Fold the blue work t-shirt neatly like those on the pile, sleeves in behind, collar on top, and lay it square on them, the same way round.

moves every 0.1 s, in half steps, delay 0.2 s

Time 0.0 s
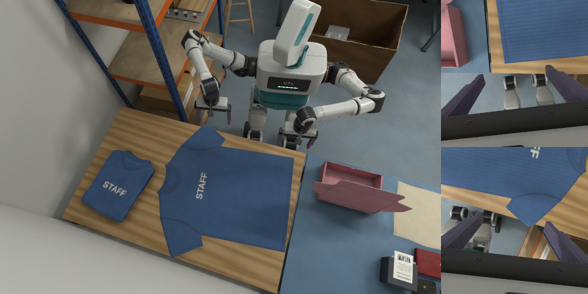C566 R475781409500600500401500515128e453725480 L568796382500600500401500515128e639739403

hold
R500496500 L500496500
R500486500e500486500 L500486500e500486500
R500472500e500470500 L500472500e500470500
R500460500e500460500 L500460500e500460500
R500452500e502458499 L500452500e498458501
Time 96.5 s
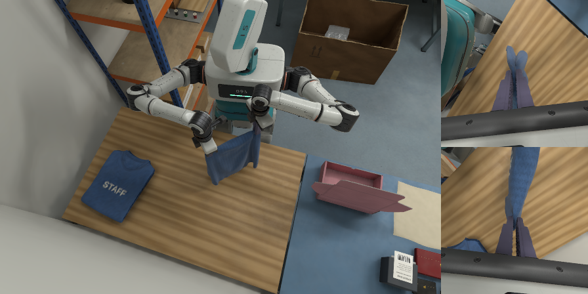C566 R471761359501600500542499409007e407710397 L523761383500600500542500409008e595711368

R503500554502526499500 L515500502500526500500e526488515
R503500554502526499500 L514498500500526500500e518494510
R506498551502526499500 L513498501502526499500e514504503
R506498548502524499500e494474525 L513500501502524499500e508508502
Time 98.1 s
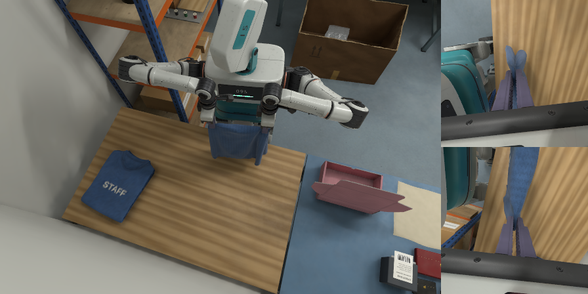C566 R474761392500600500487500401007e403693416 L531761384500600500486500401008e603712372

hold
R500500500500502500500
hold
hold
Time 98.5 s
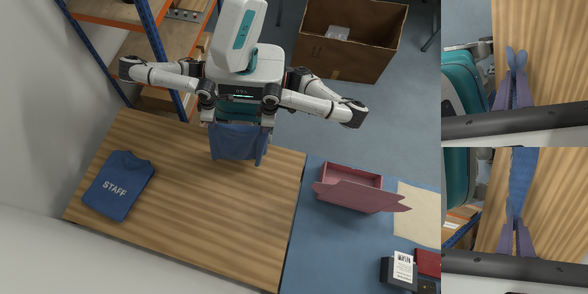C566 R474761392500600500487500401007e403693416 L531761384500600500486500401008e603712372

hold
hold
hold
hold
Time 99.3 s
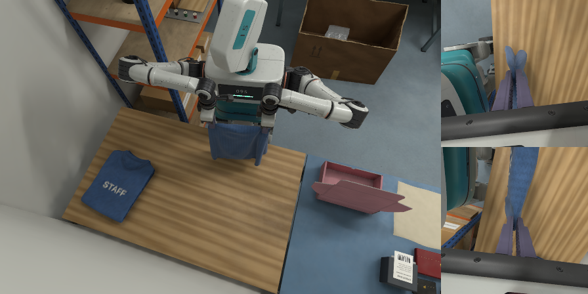C566 R474761392500600500486500401007e403693416 L531761384500600500486500401008e603712372

hold
hold
hold
R504498510504500500500 L500500512503500501500
R504498518506500499500 L500502523506500499500
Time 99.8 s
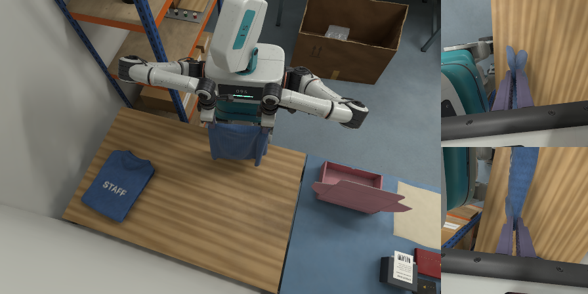C566 R474761392500600500486500401007e403693416 L531761384500600500486500401008e603712372

R504502521506500499500e501494506 L501504525508500497500
R503506520504500500500e503492508 L501508521506500499500
R502512515503500501500e503494505 L501512513
R501518509e502496503 L503516508
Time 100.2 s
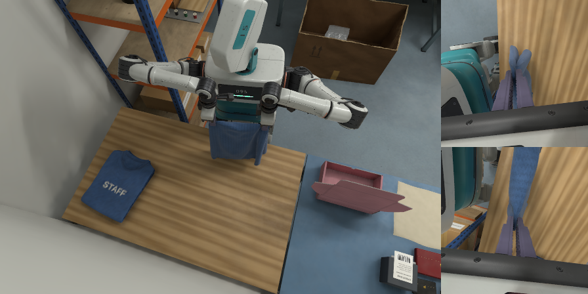C566 R475762395501600504486504401007e403693416 L531762388501600504487504401008e603712372

R501522502e501498502 L502522503
R499524498e503498501 L499524498
R498526489497500499500e505492504 L497526488498500501500
R498526478496500500500e509486506 L496526479497500502500
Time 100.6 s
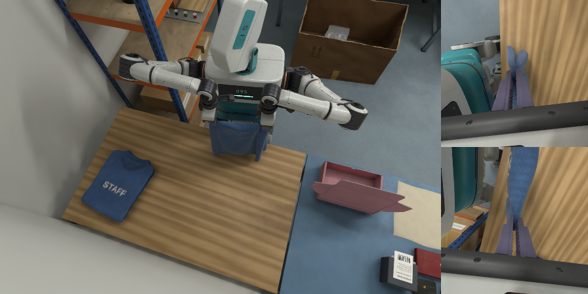C566 R475766397501600505486505401007e404692417 L532766390501600505487505401008e603714371

R496526472496500500500e509494499 L497526473494500501500
R495524470496500500500e503504489 L495526470
R494524468 L494524468
R495524465 L494524464498502501500
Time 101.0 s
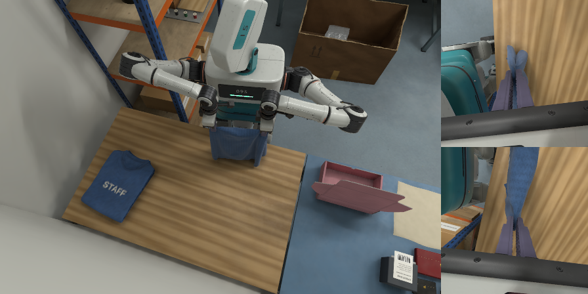C566 R475772392500600502486502401007e405690417 L531772385500600502487502401008e604717370

R495524461497500499500 L495524461
R493524459 L495524458497500499500
R494524457 L494524457
R494526457 L494526457498500501500
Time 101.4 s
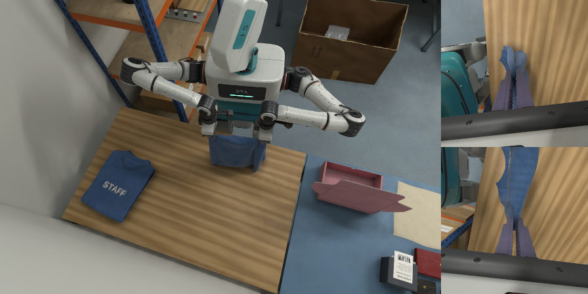C566 R473777384500600501486501401007e406693413 L530777377500600501486501401008e604721369

R494526457 L494526457
R494528457 L494528457
R494530457 L492530458e495510496
R494530457 L492530458
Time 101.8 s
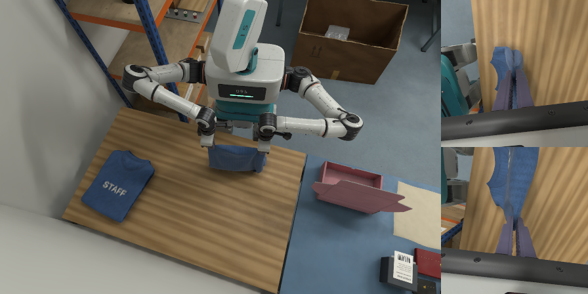C566 R472783374501600501486501401007e407696408 L529783367500600501486501401008e603725367

R494530457 L493530455
R494532457 L494532457
R493532455 L494532457
R493534455 L493532455
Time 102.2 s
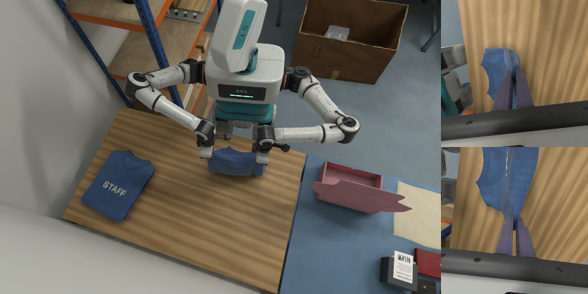C566 R471790365501600501486501401007e409701402 L527790357500600501486501401008e602729366

R494534457 L493534455
R494534457 L494536457
R494534457 L494536457
R494536457 L494534457
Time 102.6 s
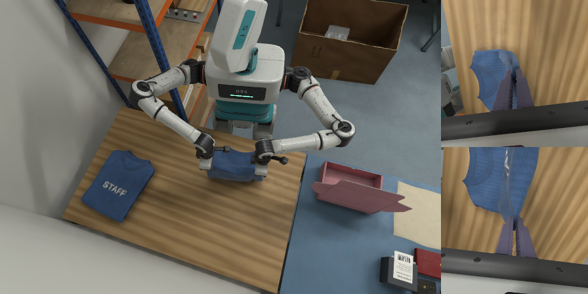C566 R470798355501600501486501401007e411706397 L526798347500600501486501401008e599733364

R494536457 L492534458
R495536458 L493536459
R493538459 L495538458
R493538459496500500500 L493538459
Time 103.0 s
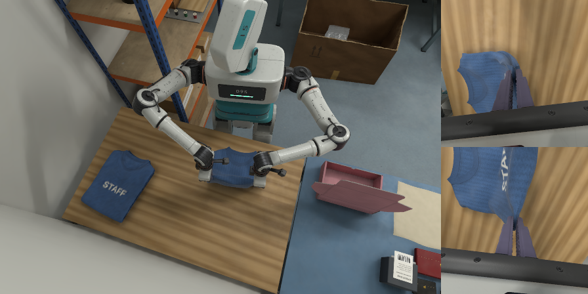C566 R468806345501600501486501401007e414712391 L525806338500600501486501401008e596737362

R495538461 L495538461497500502500
R495536461 L495538461
R495536461 L495536461
R495536461 L493536462497500499500
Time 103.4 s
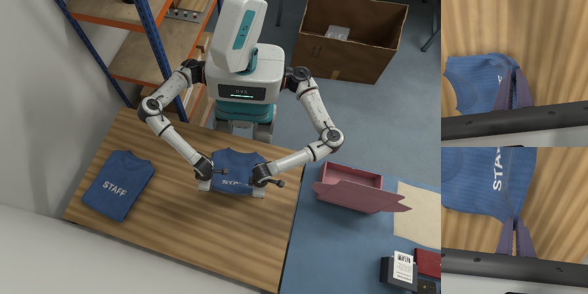C566 R467814337500600500486500401007e417718387 L523814329500600500486500401008e592742361

R496536463 L494536464
R494536464 L496536463
R497534464496502500500 L496534463
R497534464 L495534465497500502500
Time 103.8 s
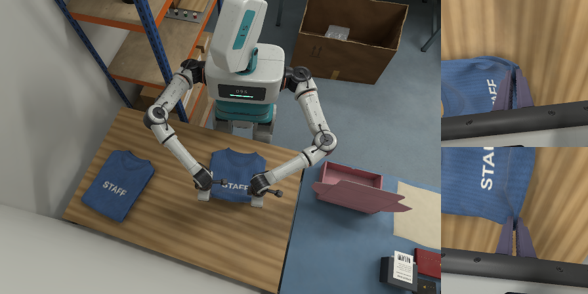C566 R466822328500600500486500401007e421725383 L522822321500600499486499401008e587746360

R496534467 L493532466
R494534468497500502500 L496534467496500500500
R496532467496500500500 L496532467
R494530468496500500500 L495530470496500500500
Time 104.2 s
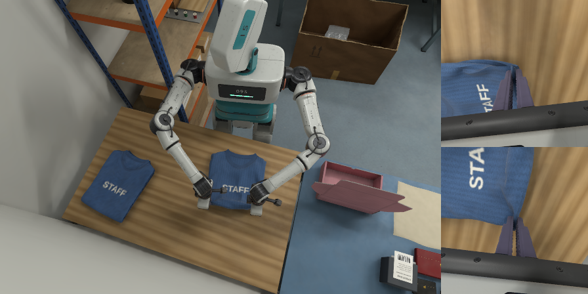C566 R465830321500600498486498401007e426733380 L521830313499600498487498401008e581750359

R495530470496500500500 L494530471
R496528472496500500500 L496528472496500500500
R496524472496500500500 L496526474496500500500
R496522474496500500500 L496522474496500500500
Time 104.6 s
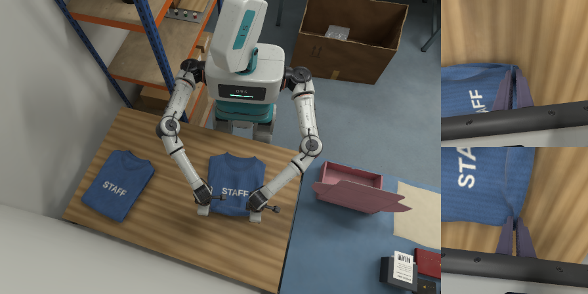C566 R464837314500600496486496401007e430739378 L520837306499600496487496401008e575754359

R497522476496500500500 L496520474496500500500
R497520476496500500500 L496518474496500500500
R498516478496500500500 L498516478496500500500
R496514479494500501500 L497514480496500500500
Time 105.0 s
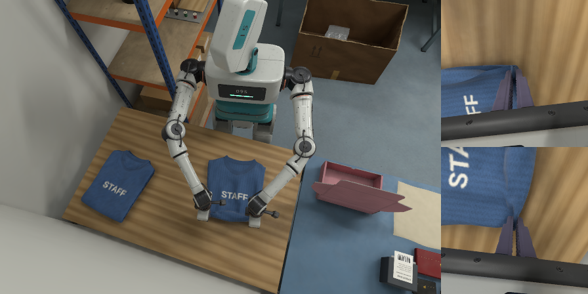C566 R463842308500600493486493401007e435745377 L520842301499600493487493401008e570757359

R497512480 L497512480494500501500
R497510483496500500500 L497510483
R498506489 L498508489
R500502496498500501500 L498504497497500499500
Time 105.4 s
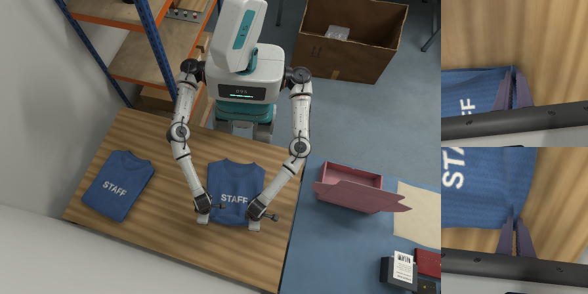C566 R463845304499600490486490401007e439750376 L519845296499600490487490401008e566759360

hold
L502500499
hold
R499502498500500500511 L501500497500500500510
